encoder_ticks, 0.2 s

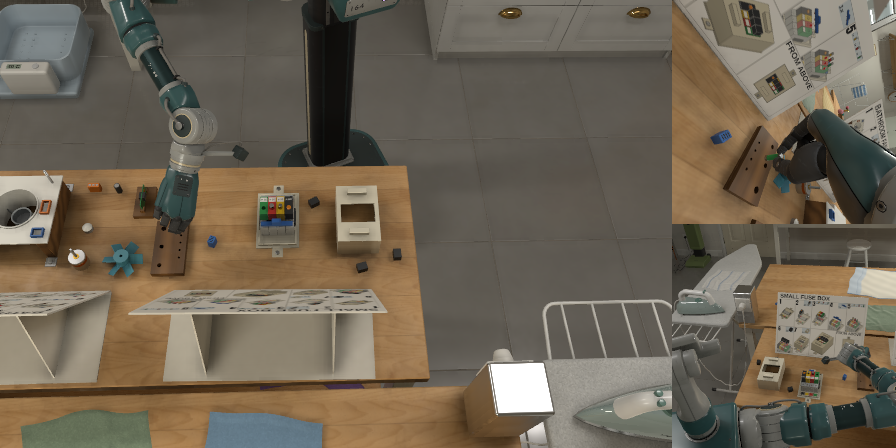R joints 47 101 -65 111 42 -52 48, 422 -565 90, -7 -38 -92, 94 -33 7, 0, tips 15 37 124, 16 56 126, 6 44 69, -10 40 61, -21 40 56. Torso joints 694. Base. Camera 1096 -512 1172, -44 21 -87, 38 92 2
2579,3201,1312,3308,2530,1454,2593,0,15,37,124,16,56,126,6,44,69,-10,40,61,-21,40,56,694,0,0,2048

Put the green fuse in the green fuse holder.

2593,3171,1360,3397,2524,1325,2628,0,15,44,123,17,50,124,6,44,67,-10,41,60,-21,40,54,694,0,0,2048
